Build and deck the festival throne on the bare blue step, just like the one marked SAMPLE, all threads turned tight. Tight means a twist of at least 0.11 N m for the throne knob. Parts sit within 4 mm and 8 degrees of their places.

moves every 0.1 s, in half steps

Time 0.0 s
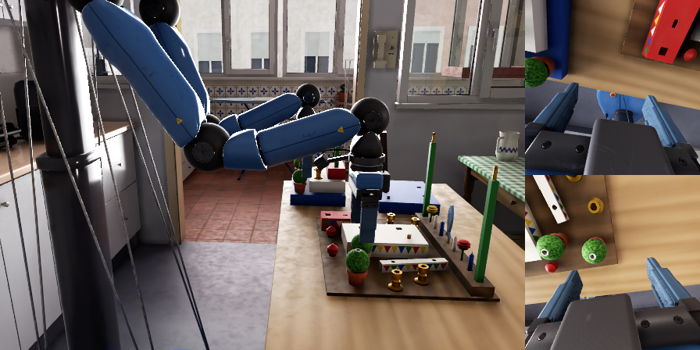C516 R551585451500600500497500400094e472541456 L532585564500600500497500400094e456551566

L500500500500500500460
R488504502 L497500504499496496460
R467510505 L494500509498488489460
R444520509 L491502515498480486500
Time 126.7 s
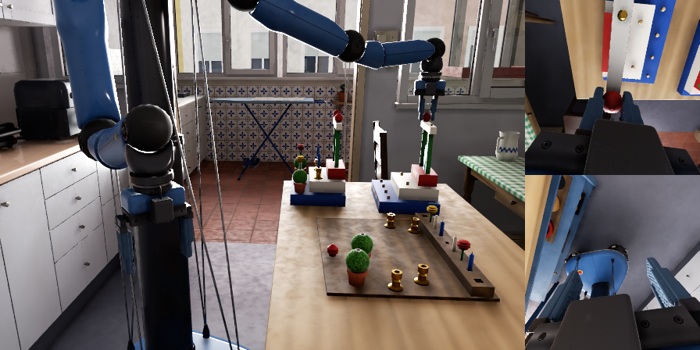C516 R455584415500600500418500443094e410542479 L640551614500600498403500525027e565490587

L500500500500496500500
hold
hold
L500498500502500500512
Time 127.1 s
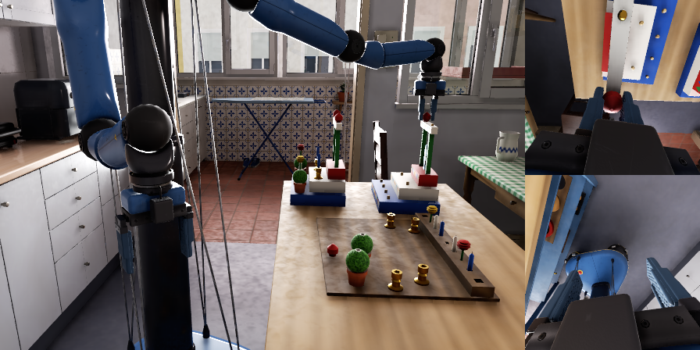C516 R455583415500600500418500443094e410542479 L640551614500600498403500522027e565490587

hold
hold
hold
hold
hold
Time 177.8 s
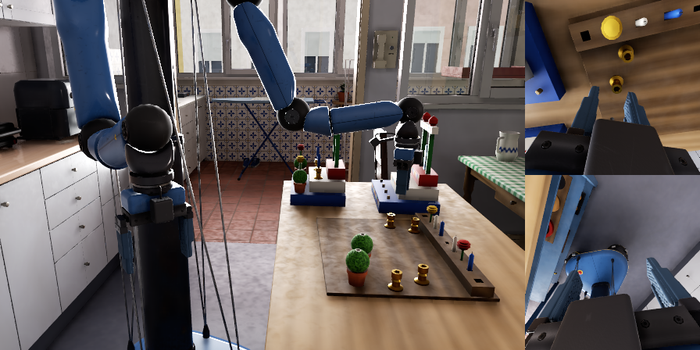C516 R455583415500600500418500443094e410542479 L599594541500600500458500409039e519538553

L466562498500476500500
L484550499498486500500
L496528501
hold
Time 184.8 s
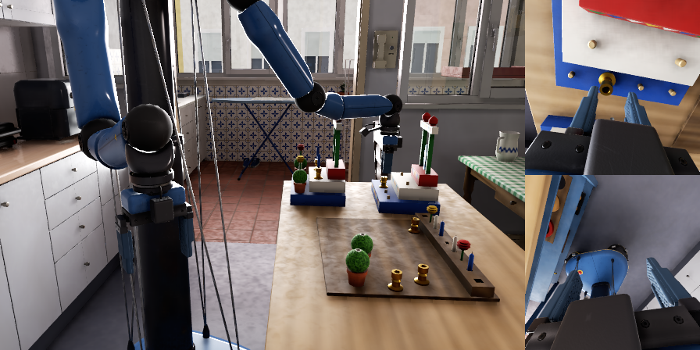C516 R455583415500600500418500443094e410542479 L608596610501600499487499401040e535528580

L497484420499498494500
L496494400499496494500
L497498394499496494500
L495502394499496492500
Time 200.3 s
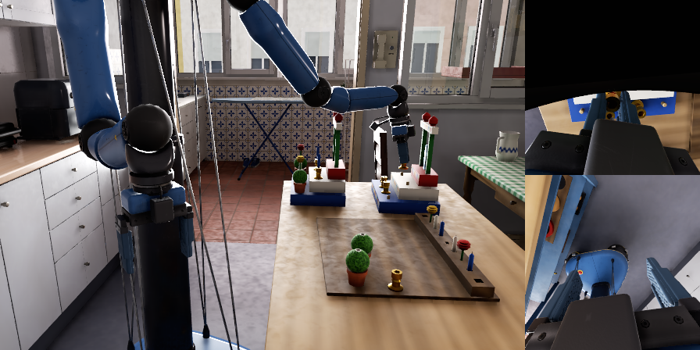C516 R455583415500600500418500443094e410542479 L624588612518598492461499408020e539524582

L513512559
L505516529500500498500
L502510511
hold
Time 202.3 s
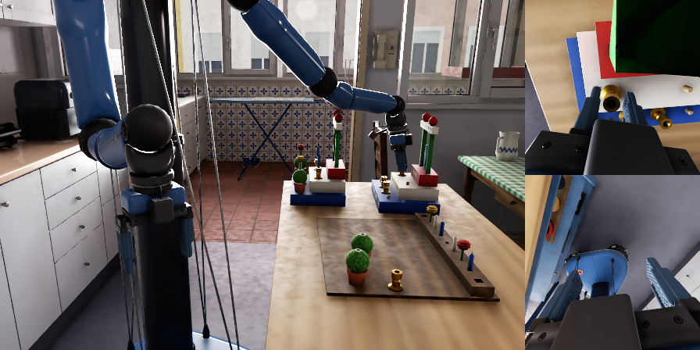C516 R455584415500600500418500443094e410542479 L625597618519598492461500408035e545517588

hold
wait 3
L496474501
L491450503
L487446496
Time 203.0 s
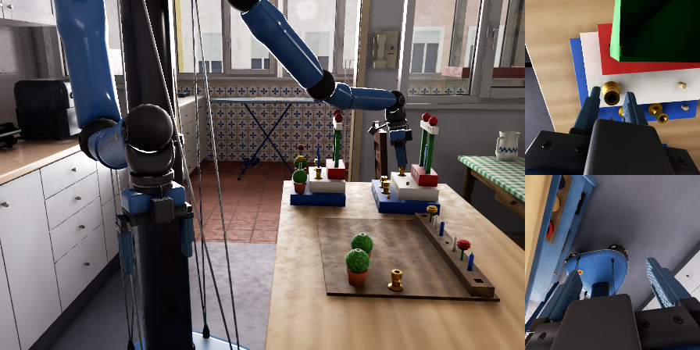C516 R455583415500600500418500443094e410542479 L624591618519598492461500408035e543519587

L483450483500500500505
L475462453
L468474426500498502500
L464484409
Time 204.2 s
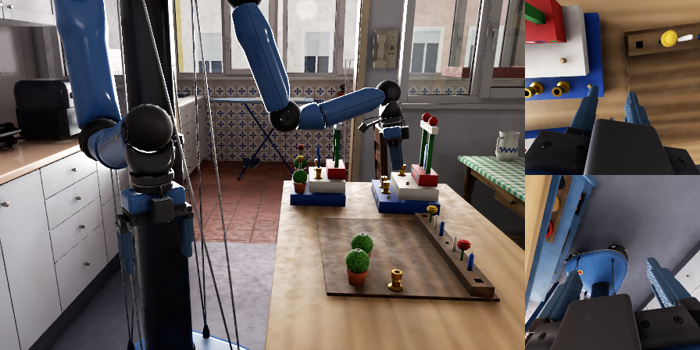C516 R455583415500600500418500443094e410542479 L604582565520598493464501407040e514540561

L467506403498498500500
L467506403
L467508403
L469508404500498502500
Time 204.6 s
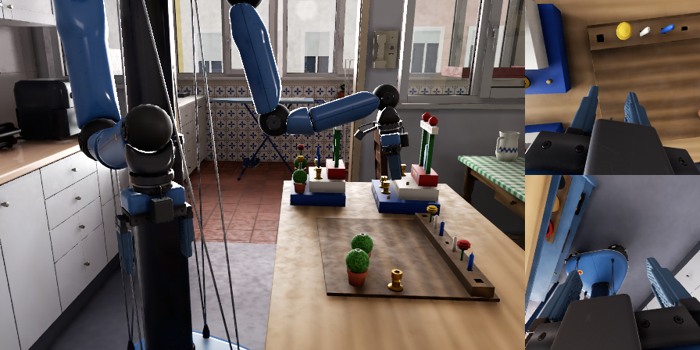C516 R455583415500600500418500443094e410542479 L596583543520598493465501406040e507542556

L470508402
L470510402
L467510403498498500500
L467510403
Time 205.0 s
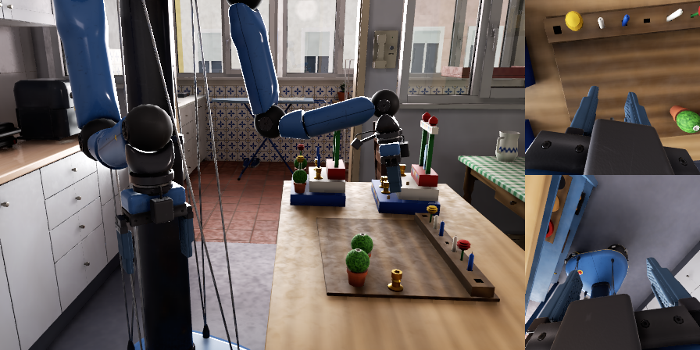C516 R455584415500600500418500443094e410542479 L590585524519598494467501406040e504543552

L469512404
L470512402498498500500
L470514402
L471516404
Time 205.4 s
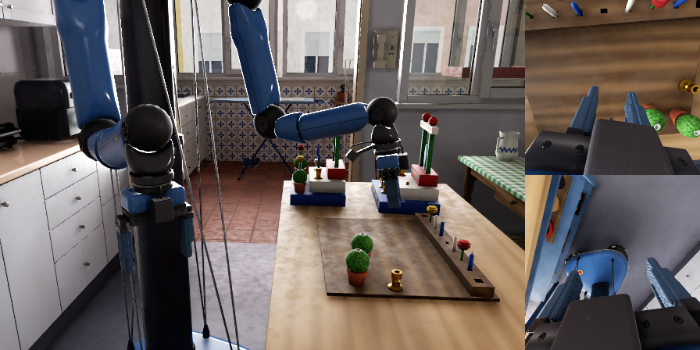C516 R455583415500600500418500443094e410542479 L582588499520598494468500405040e505542546

L469516404500498500500
L470516402
L472520402
L471524404
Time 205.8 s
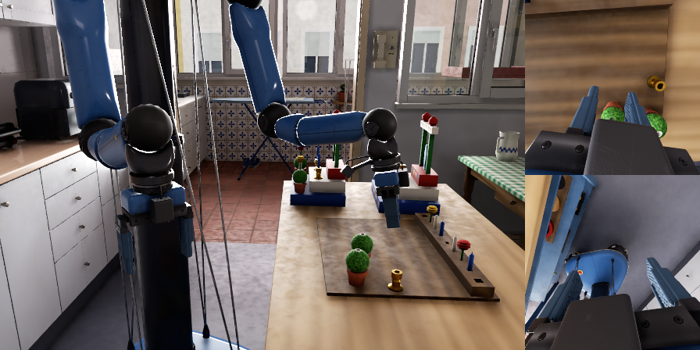C516 R455583415500600500418500443094e410542479 L576593477520598494469501405040e508540537

L473526406498498502500
L477532415
L484538426498498500500
L494540452
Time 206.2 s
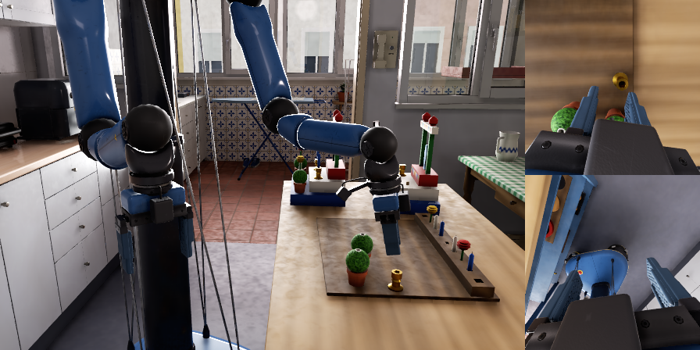C516 R455584415500600500418500443094e410542479 L571599460520598494471500404040e511535525

L501538480
L503522496
L502506500
hold
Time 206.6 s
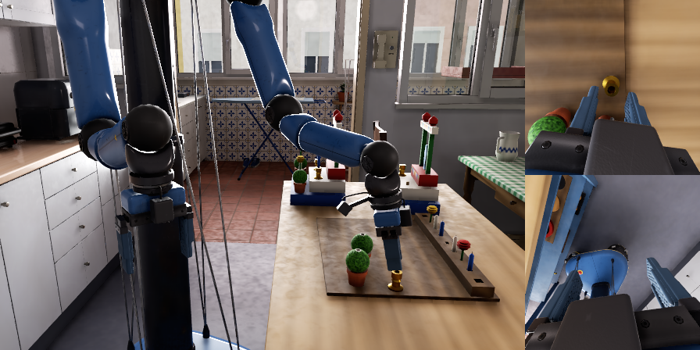C516 R455584415500600500418500443094e410542479 L571606455520598494471500404040e513533522

hold
L502512500
L506526499
L509532497
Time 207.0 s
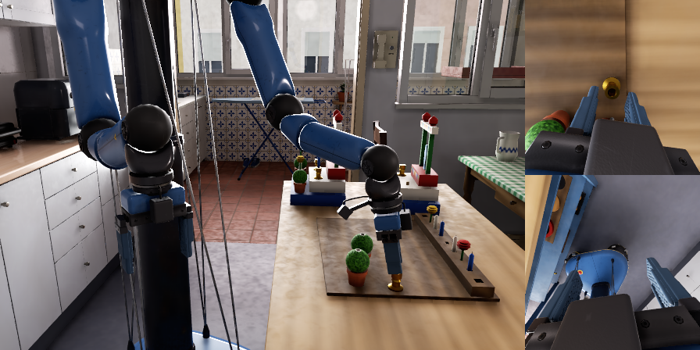C516 R455583415500600500418500443094e410542479 L571608455520598494471500404040e514532521

L509530497
L504522501
L502514500
L502506500
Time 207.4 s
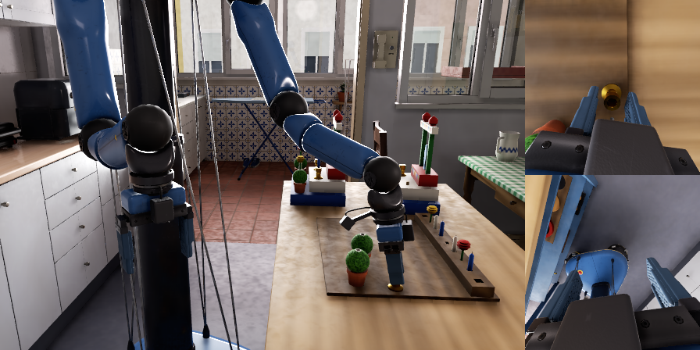C516 R455584415500600500418500443094e410542479 L573614455520598494471500404040e516530519

L500502500
hold
L500500500500500500460
hold
hold
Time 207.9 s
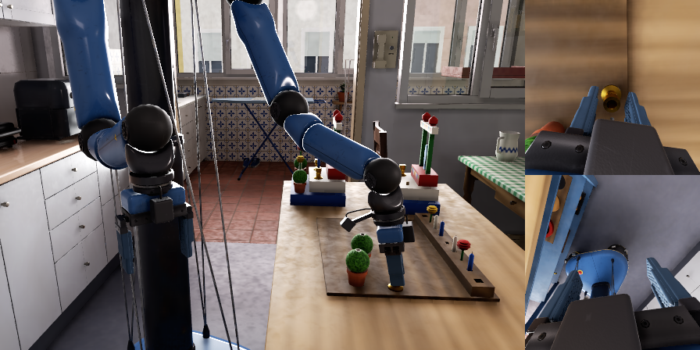C516 R455584415500600500418500443094e410542479 L573614455520598494471500404040e516530519

hold
hold
hold
hold
hold
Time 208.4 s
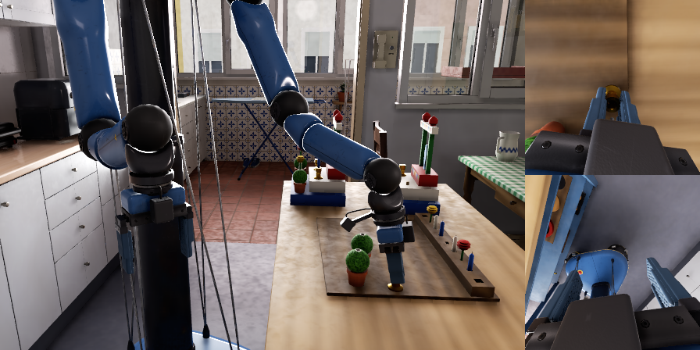C516 R455583415500600500418500443094e410542479 L573614455520598494471500404020e516530519

L501478504
L504456515
L514450541500498500500
L523452569
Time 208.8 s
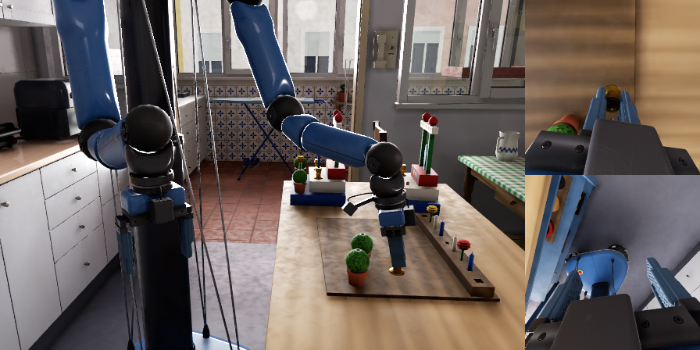C516 R455584415500600500418500443094e410542479 L575606461520598494472500404020e514533524

L530458586500496500500
L535466595
L537472597502496500500
L537476597502496500500
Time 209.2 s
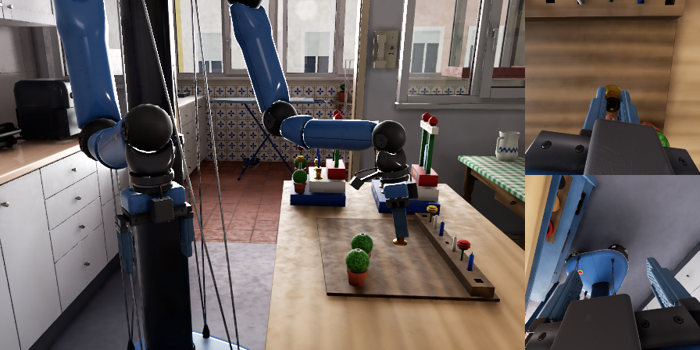C516 R455583415500600500418500443094e410542479 L583598482520598494474499403020e511539536

L537480597
L534482599500496500500
L534482599
L536482599502496498500
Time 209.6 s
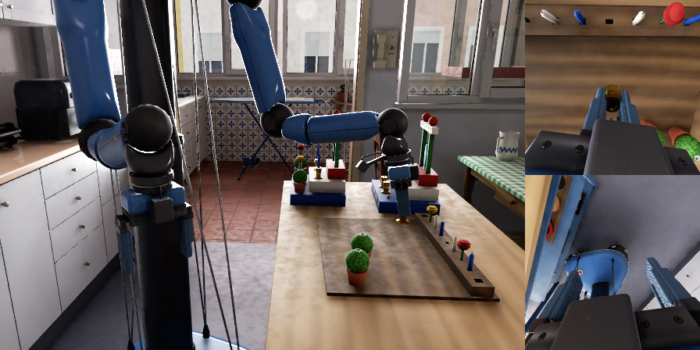C516 R455584415500600500418500443094e410542479 L590595501520598494476499403020e509541545

L536484599502496498500
L536486599
L536486599500496500500
L534486599
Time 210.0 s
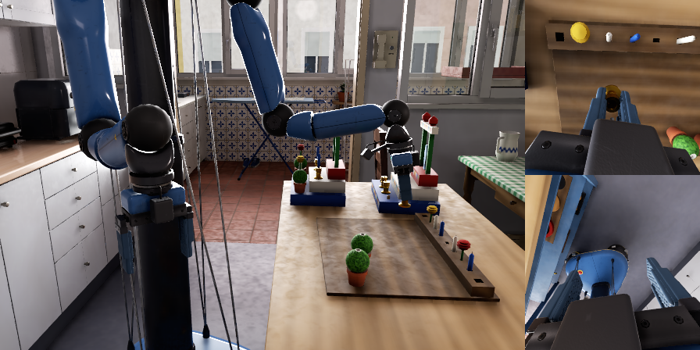C516 R455584415500600500418500443094e410542479 L599591527520598495479499402020e510541551

L536486599502496500500
L536488599
L536488601500496500500
L536490599
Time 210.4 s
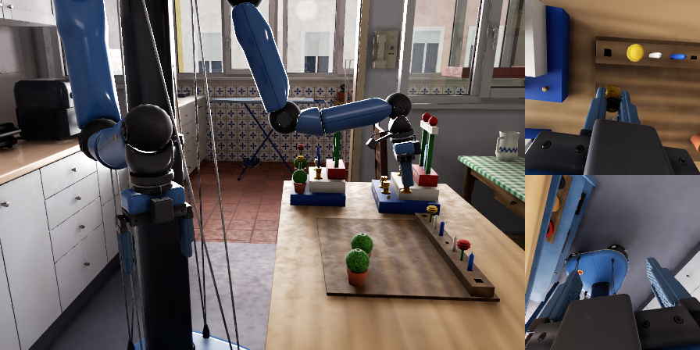C516 R455584415500600500418500443094e410542479 L607589549520598495482499402020e515540556

L536490599502496498500
L534492599
L534492601500496500500
L536494599500496500500
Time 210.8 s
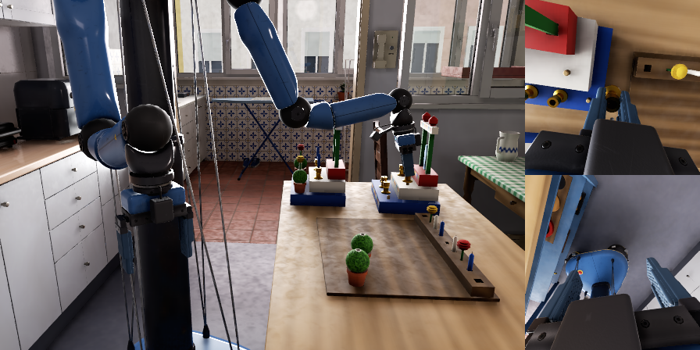C516 R455584415500600500418500443094e410542479 L615587572520598496484499401020e523537562

L535498595
L532504586502498500500
L521512560
L511516530500498498500
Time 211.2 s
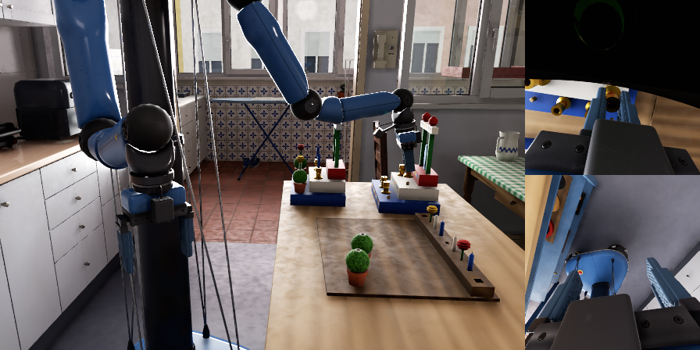C516 R455583415500600500418500443094e410542479 L621589588520598497485500401020e531532570

L504512511500498498500
L500502502
hold
hold
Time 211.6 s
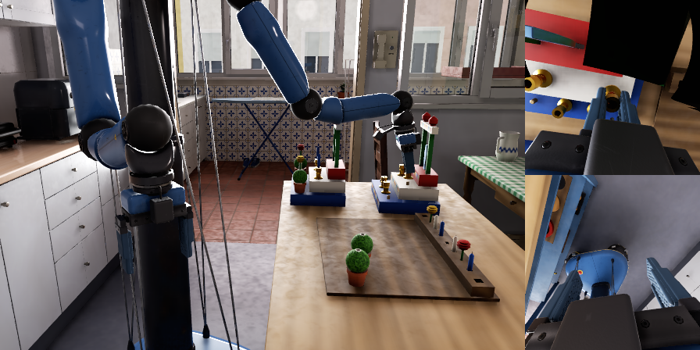C516 R455584415500600500418500443094e410542479 L621590588521598497486500401020e531532570

L500506500
L500514502
L500516502
L500516500
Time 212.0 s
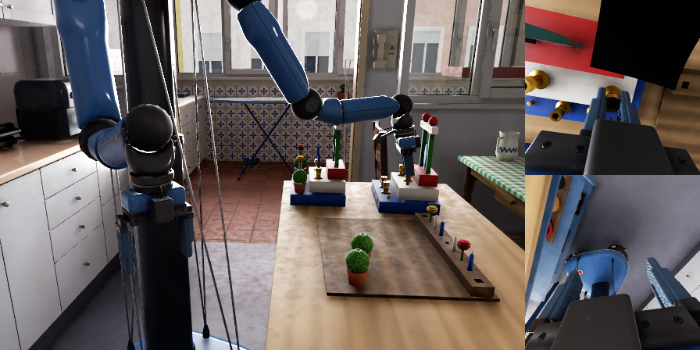C516 R455583415500600500418500443094e410542479 L621594589521598497486500401020e531532570

L500518500
L498518500
L498512500
hold
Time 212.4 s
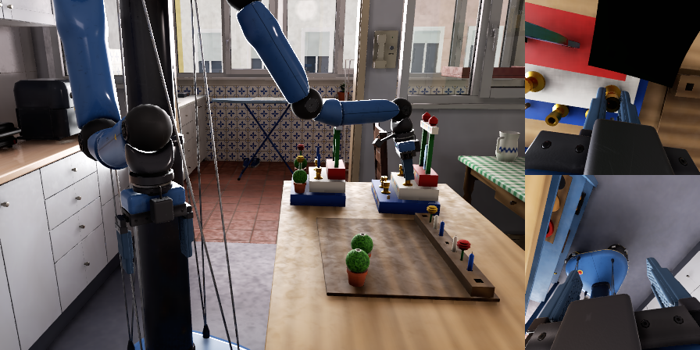C516 R455583415500600500418500443094e410542479 L621596589521598497486500401020e532532570

hold
L500502500500500500515
hold
hold
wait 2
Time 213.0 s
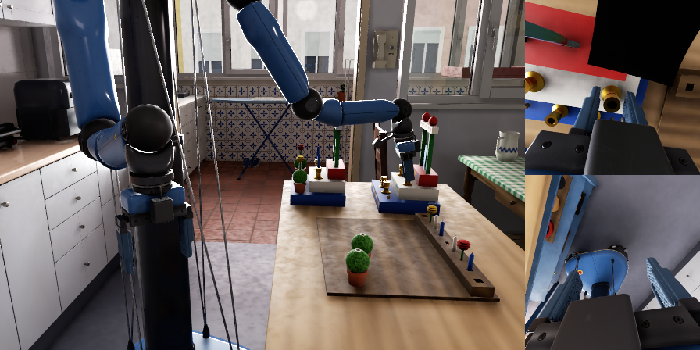C516 R455584415500600500418500443094e410542479 L621597589521598497486500401035e532532570

hold
hold
L498498500
hold
hold
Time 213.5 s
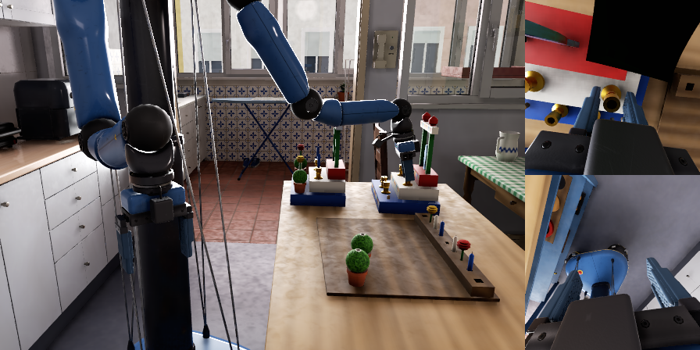C516 R455583415500600500418500443094e410542479 L621597588521598497486500401035e531532570

hold
hold
L494472501
L488446500500500500535
L481440493500500502500
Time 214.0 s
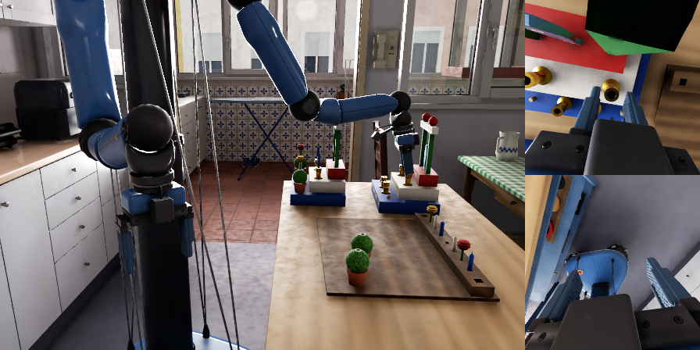C516 R455583415500600500418500443094e410542479 L619589588521598497486500401035e530533570

L473448477
L462462449501498504500
L452474423501496506500
L448484410
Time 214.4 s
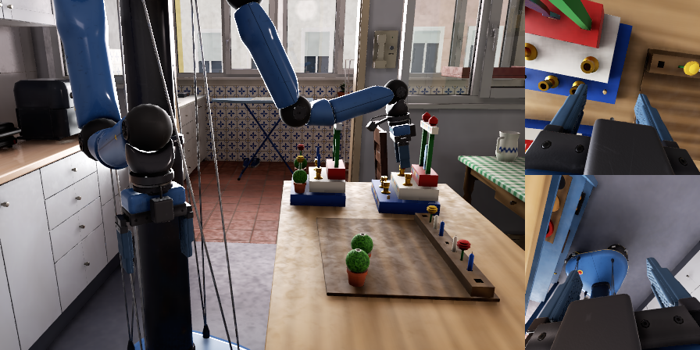C516 R455583415500600500418500443094e410542479 L611582578518598498488500401070e523537565

L447492406501498504500
L445498404501498506500
L447502404499498506500
L447506406499496506500
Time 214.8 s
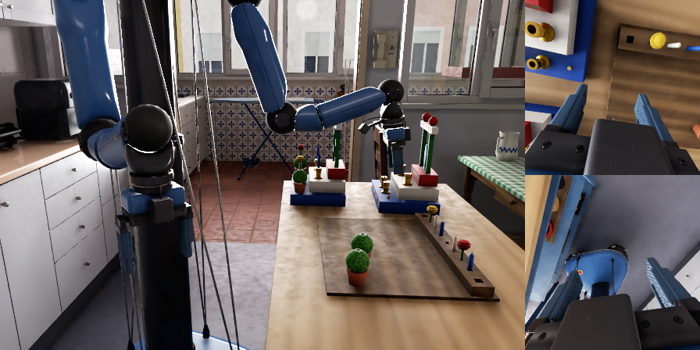C516 R455584415500600500418500443094e410542479 L598581554515599499490501401070e513541558

L447506406499498506500
L449508404499498506500
L449510404499498506500
L447510404499498506500
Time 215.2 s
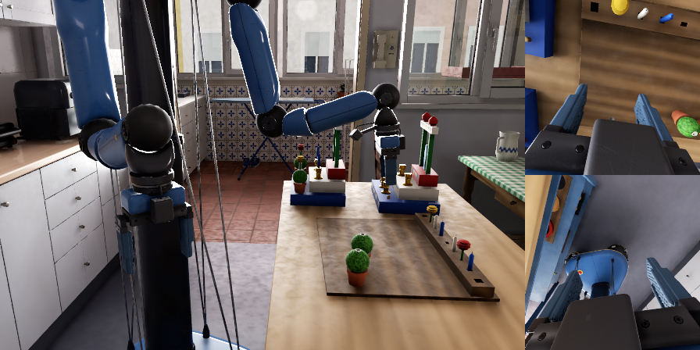C516 R455583415500600500418500443094e410542479 L586583533510599500492500400070e506542554

L447510404499498506500
L449512404499498506500
L449514404499498506500
L449514404499498506500
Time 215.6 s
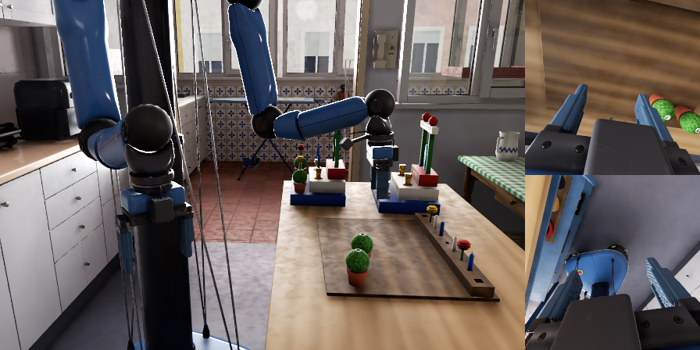C516 R455583415500600500418500443094e410542479 L575585511506600500494501400070e503543550

L451516405499498506500
L451518405499496506500
L451520405499496506500
L454524411499498506500
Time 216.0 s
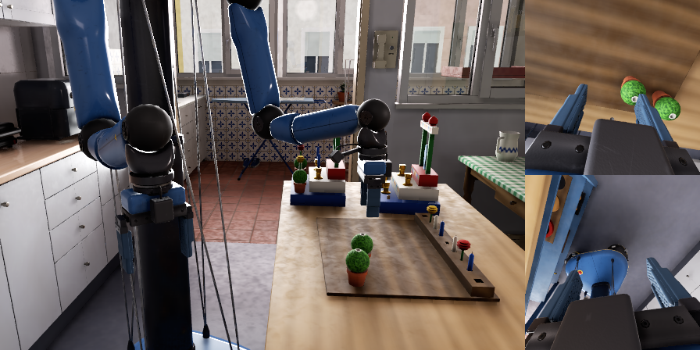C516 R455583415500600500418500443094e410542479 L563590491502600501496501400070e503542544

L462526425
L475530453497500504500
L489530480
L499518494
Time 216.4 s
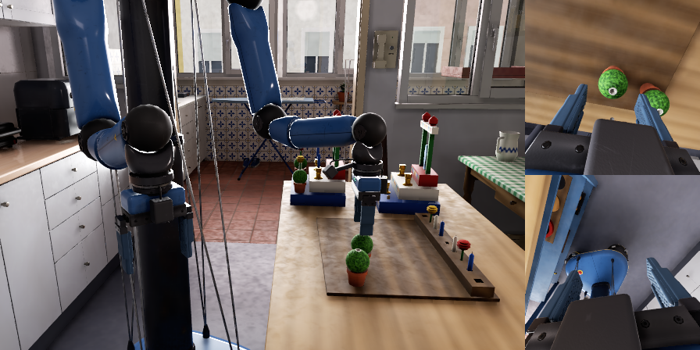C516 R455584415500600500418500443094e410542479 L559596482500600500496500400070e504541540

L500506500
hold
hold
L500520498
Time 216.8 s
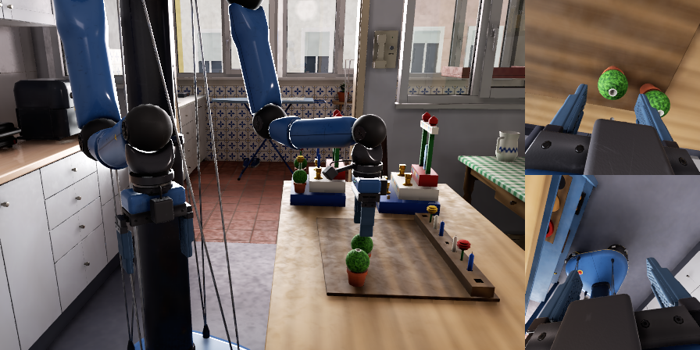C516 R455583415500600500418500443094e410542479 L559597482500600500496500400070e504541540

L500542498
L500550500
L502548502
L502534502
